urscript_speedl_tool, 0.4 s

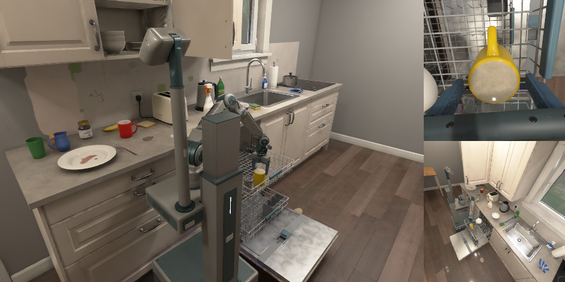R 313 840 1404, 0 100 0, 73 0 -69, 90. Base. Camera 1508, 0 40 91, 100 1 0

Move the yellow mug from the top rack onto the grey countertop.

speedl(in_tool([0.001, -0.001, 0.038, 0.00, 0.00, 0.00]), a=5)
rq_move(47)
set_base([0.000, 0.000, 0.000])
